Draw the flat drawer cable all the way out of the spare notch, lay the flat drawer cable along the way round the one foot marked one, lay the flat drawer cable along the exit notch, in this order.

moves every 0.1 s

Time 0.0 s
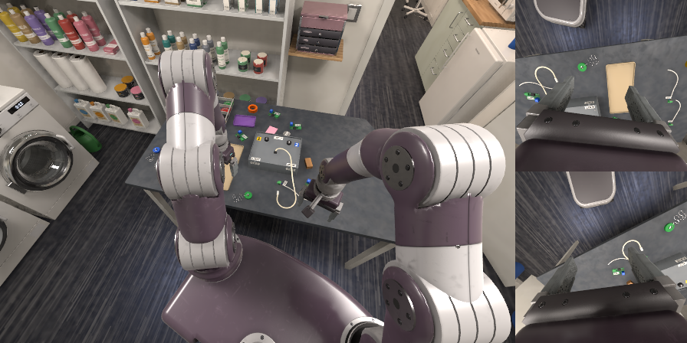C557 R551668324501600499413501550094e555551288 L471677372500600499414500551094e473558339

R500499498 L500499499
B504501497
B514503490
B527506481
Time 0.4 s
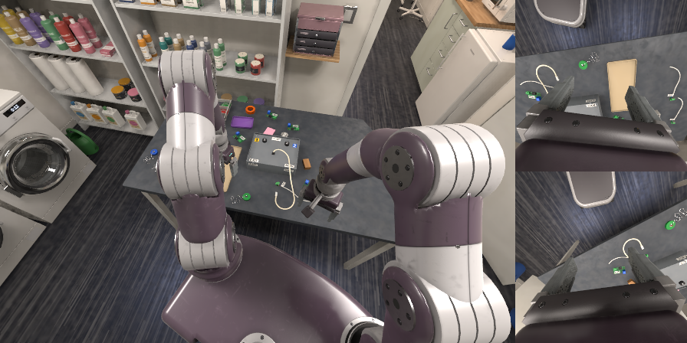C556 R551667325501600500413501550094e555551289 L471677373500600500414501551094e473558340

R503501504 B540508472
B550510466
B556511462
B557511460
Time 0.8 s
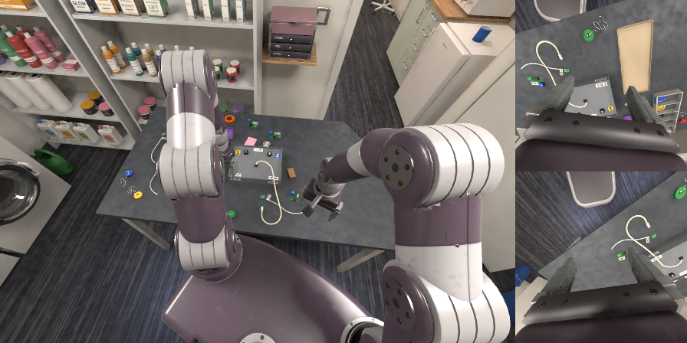C557 R551668324501600499414501550094e553552285 L471678372500600499414501551094e471558335

L501498497 B555511461
B548510465
B539508472
B527505481
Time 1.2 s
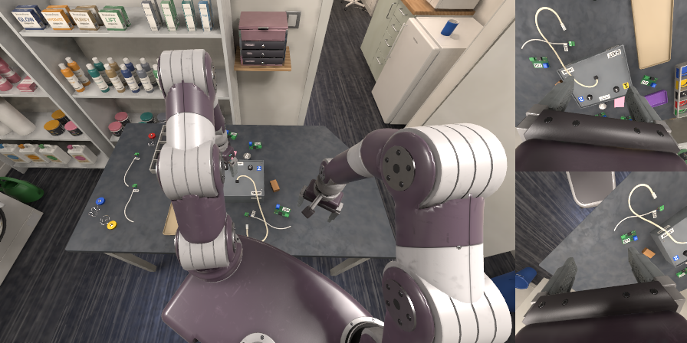C557 R551668323501600499413501550094e553551285 L470677371500600499414500551094e472558335

B513503491
hold
hold
hold
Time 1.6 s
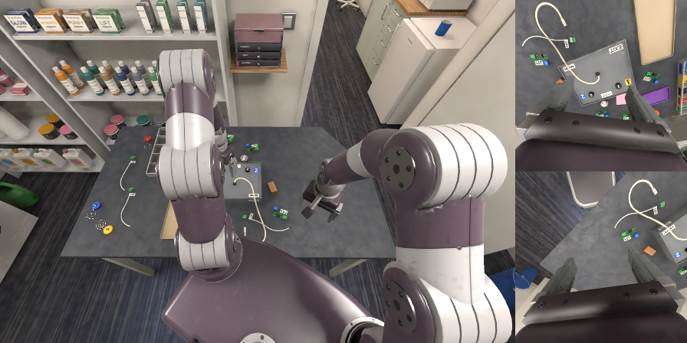C556 R551668323501600500413501550094e555551288 L470677371500600499414501551094e474557339

hold
hold
hold
hold
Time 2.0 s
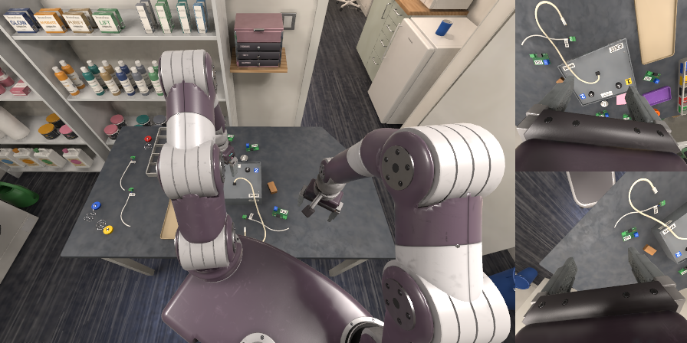C557 R551668324501600499414501550094e554551287 L471677371500600499414501551094e473558338

hold
hold
hold
R506500499 L506500493500509500497
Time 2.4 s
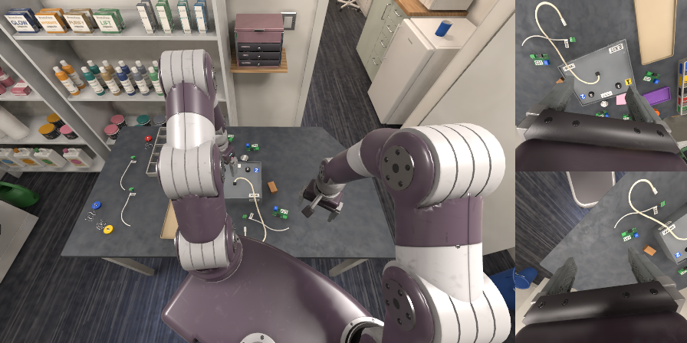C556 R551668324501600499413501550094e555551288 L471677372500600499414501551094e474558339

R513500500 L513500486500518500492
R520499499 L519501478500527500500
R525499498 L523503474501534500494
R527499498 L524506472501538500500
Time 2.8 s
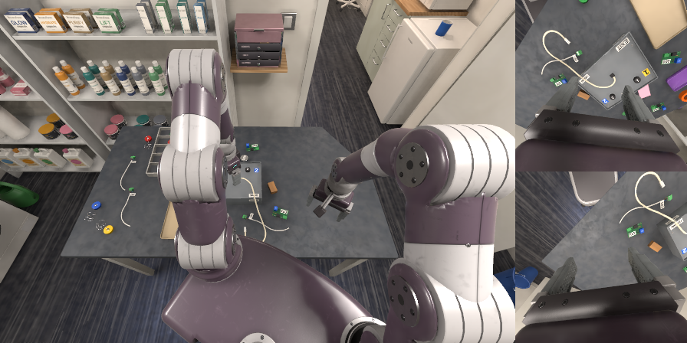C557 R558668324500600499413501550094e559551288 L478678364500600500438500578080e478556336

R527499499 L524508472500538500494
R527499500 L523511473500538500500
R526499500 L523513474500537500494
R521499499 L523516473500537500500
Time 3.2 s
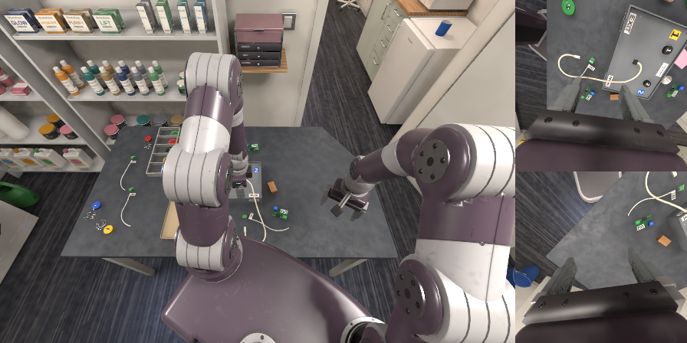C557 R570668324500600499413501550094e565552288 L488684352499600500496500600068e485558335

R515499498e505499500 L523518473500538500492e520514501
R508499498e503499501 L522521474500538500500e521518498
Re502500501 L522523474500537499493
R501500499 L521526474500537499500
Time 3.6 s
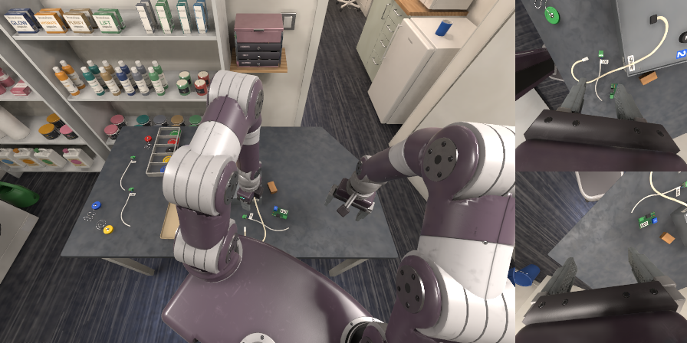C557 R573668324500600499413501550094e568551288 L498693341500600500549500587053e494565334

L520529475500538500492
R500499499 L520532476500538500500
L520534477501537499491
L518539479501535499500
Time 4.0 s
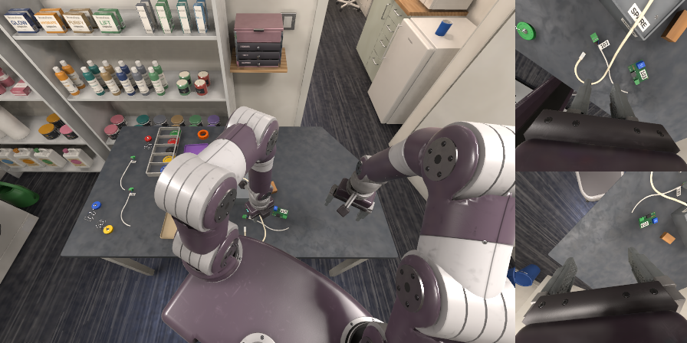C556 R573668324501600499413501550094e568551288 L505705333499600500584501553036e501578325

L516543481500533499495
L512539485500525500500
L508531491500516499500
L506527494500512499497
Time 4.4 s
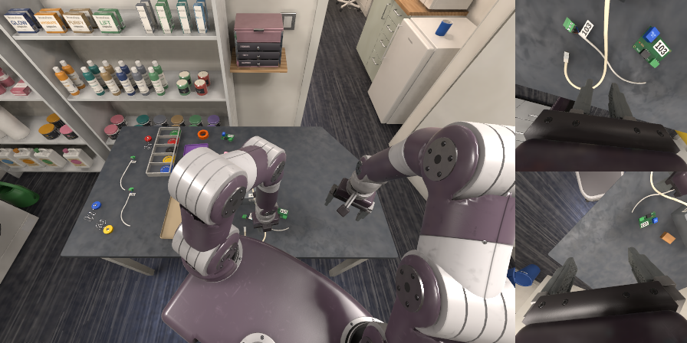C556 R573668324501600499413501550094e567551288 L510723327500600499599500516028e505595321

L505525494501510499500
L504522495501509499500e508522502
Re500502500 L502514497501506499500e507514504
L501507499e506507504
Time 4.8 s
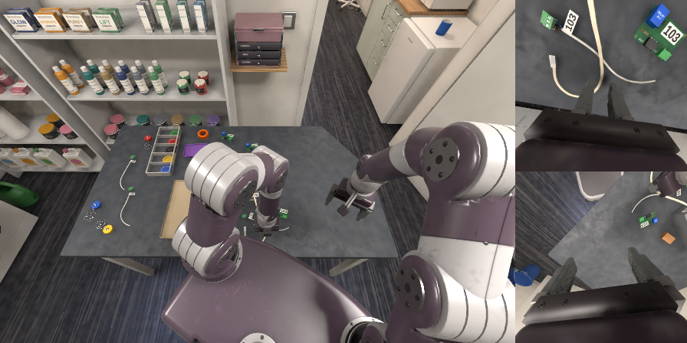C556 R573667324501600499413501550094e567551288 L512730325500600499600500506028e508603321

L500501499501501500500e503502502
hold
hold
hold
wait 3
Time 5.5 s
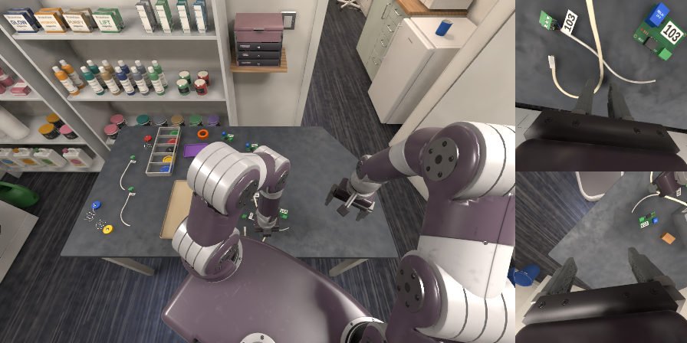C556 R573667324501600499413501550094e567551288 L512731325500600500600500505028e508603321

hold
R500498498 L500499499500500500496
L500501499
L500502499500500500496
R499500499 L500503499e505504505
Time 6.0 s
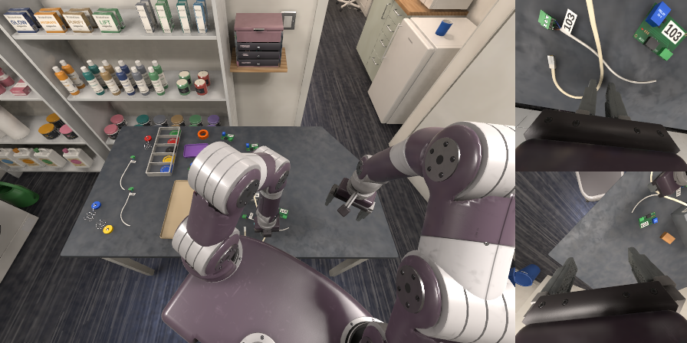C556 R573667324501600499414501550094e568551288 L512731325500600500600500505020e509604322

L500503500e506504507
L499503500e505504506
L500503499
L500502498
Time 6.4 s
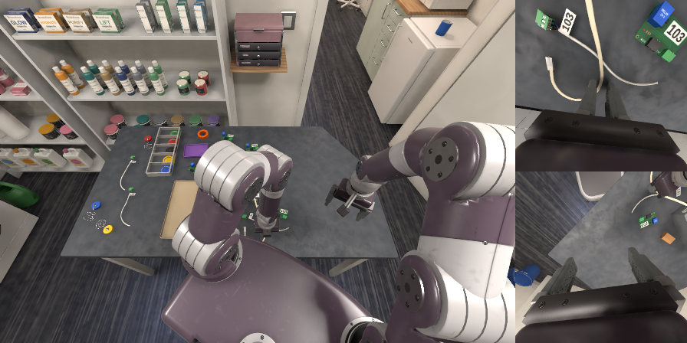C557 R573667324501600499413501550094e567551288 L512733325500600500600500505020e510606324

L500502499e505503504
L499502499
L500502500
L500502500e504503503
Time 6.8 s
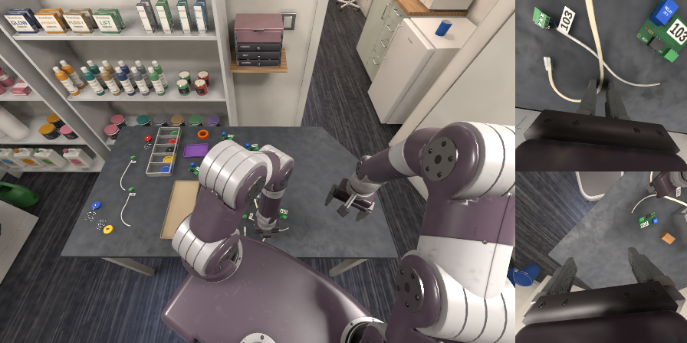C556 R573668324501600499413501550094e567551288 L512735325500600500600500505020e511607325

R500499499 L500502499e504503504
L499502498
L500502499
L500502500
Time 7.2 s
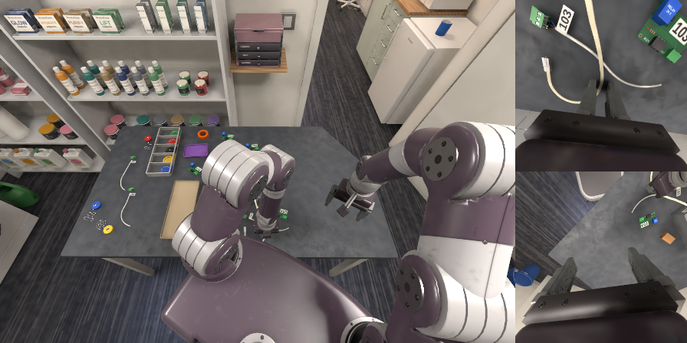C557 R573668324501600499413501550094e567551288 L512736325500600500600500505020e512608326

L500502500
L500502499
L500502499
L500503499
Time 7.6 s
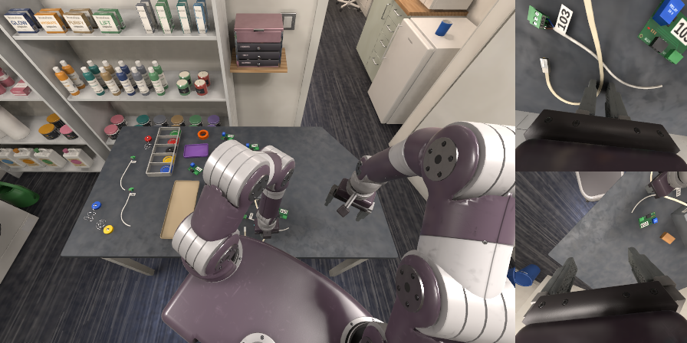C556 R573668324501600499413501550094e568551288 L512737325500600500600500505020e512609326

L500499499
hold
hold
hold
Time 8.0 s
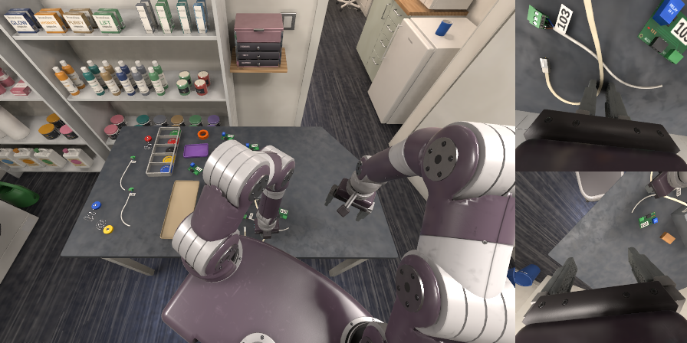C557 R573668324501600499413501550094e567551288 L512737325500600500600500505020e512609326

hold
hold
L499499499500500500496
hold
L500499499500500500497
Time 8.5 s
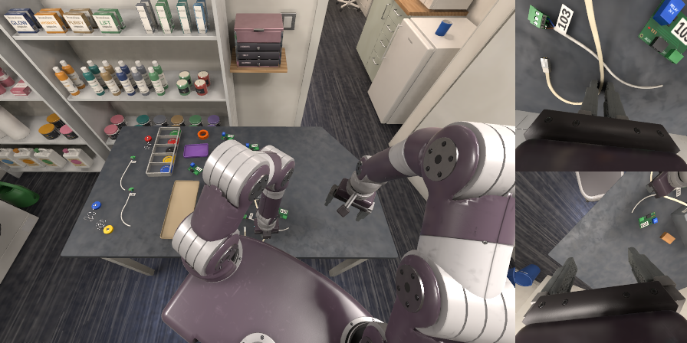C556 R573668324501600499413501550094e567551288 L512736325500600500600500505016e512609326

hold
L500499500501500500497
hold
L500499499500500500497
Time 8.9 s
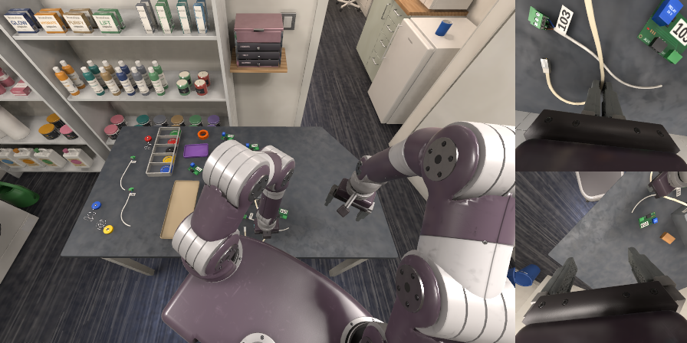C556 R573668324501600499413501550094e567551288 L512736325500600500600500505010e512609326

hold
L500500499500500500497
hold
hold
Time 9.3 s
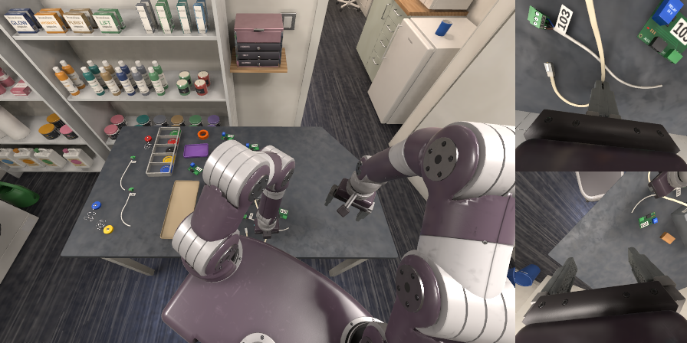C556 R573668324501600499413501550094e567551288 L512736325500600500600500505002e512609326

hold
L499493500500499500500
L499482501500496500506
L499468503500493500500
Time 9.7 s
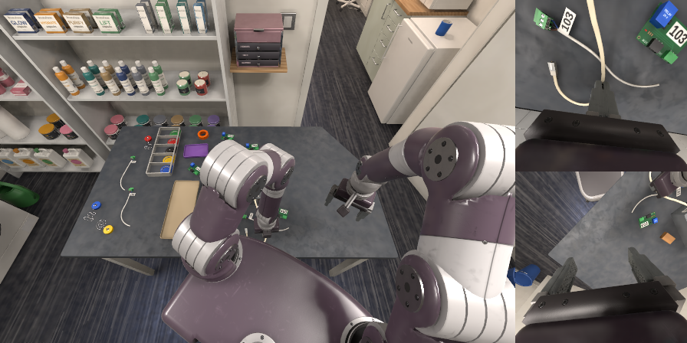C557 R573668324501600499413501550094e567551288 L512733325500600500600500507002e512606326

L498456505500491500500
L498449507500489501500
L497447508499488501500
Re500501500 L498447510499487500500e488449497
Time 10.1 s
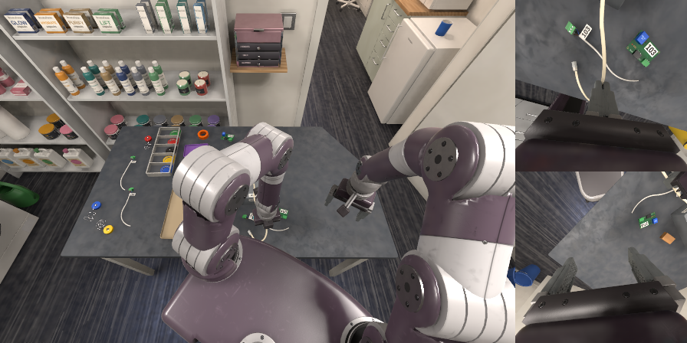C556 R573668324500600499413501550094e568551288 L511713329500600501598500522002e508586324

Re500501499 L497447510499486500500e493449504
Re500501498 L497448511499486500500e498450511
Re500501498 L497450512499486501500e500451515
L497455512499486501500
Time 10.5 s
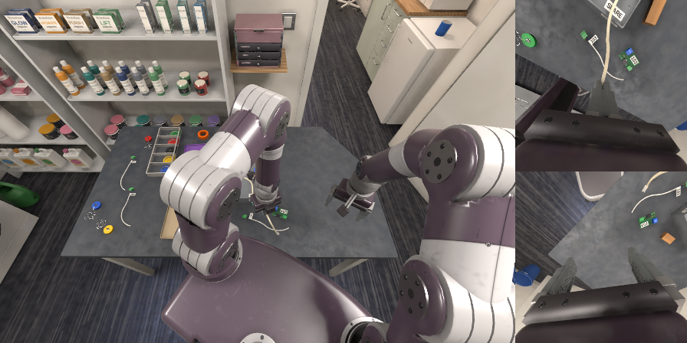C556 R573668324501600499414501550094e568552288 L510691334500600501591499541002e505564326

L497464510499488500500
L497476506500492500500
L498488501
L499496499500499501500
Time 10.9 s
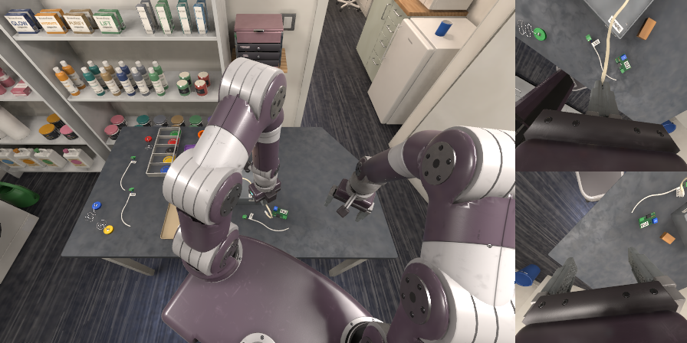C556 R573668324501600499413501550094e568552288 L509681337500600500585500552002e502555325

Le509497516
Le509497516
Le508497516
hold
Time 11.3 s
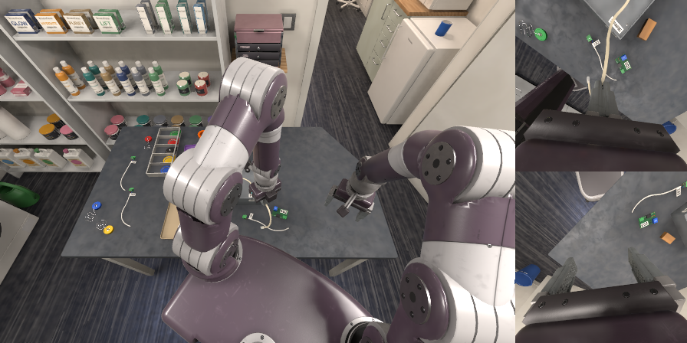C557 R573668324501600499413501550094e567552287 L509681337500600500585500552002e502555325

hold
hold
hold
hold
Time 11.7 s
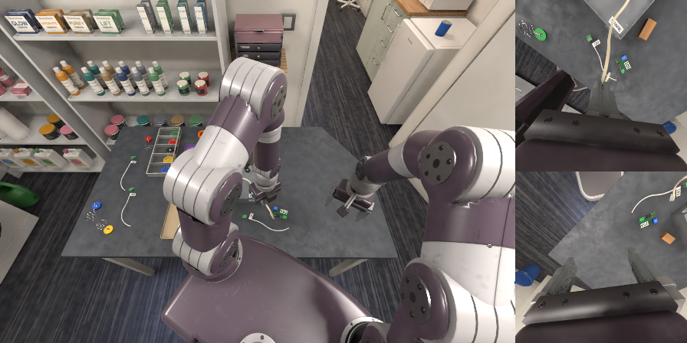C556 R573668324501600499413501550094e567552288 L509681337500600500585500552002e502555325

hold
hold
hold
hold
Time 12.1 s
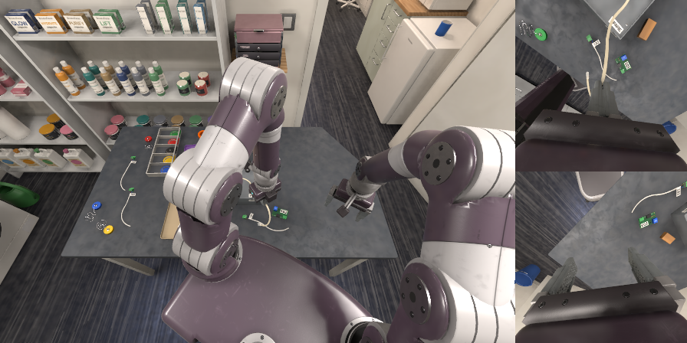C557 R573668324501600499413501550094e567552288 L509681337500600500585500552002e502555325

hold
hold
hold
hold
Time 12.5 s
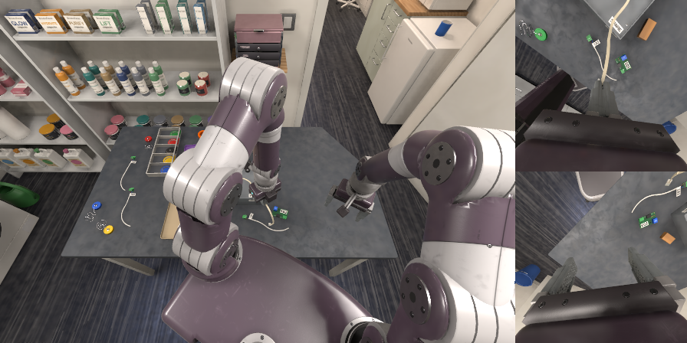C556 R573668324501600499413501550094e567552288 L509681337500600500585500552002e502555325

hold
hold
hold
hold
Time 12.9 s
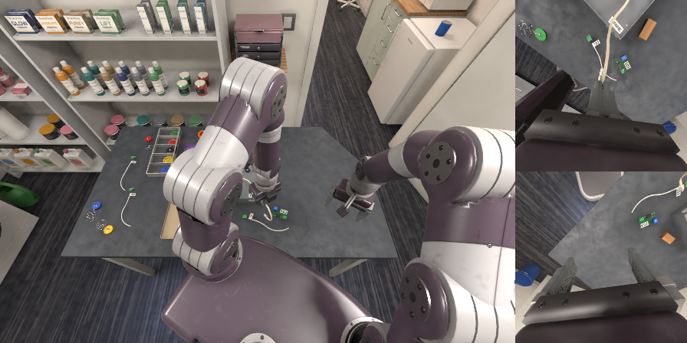C556 R573668324501600499413501550094e567552288 L509681337500600500585500552002e502555325

hold
hold
hold
hold
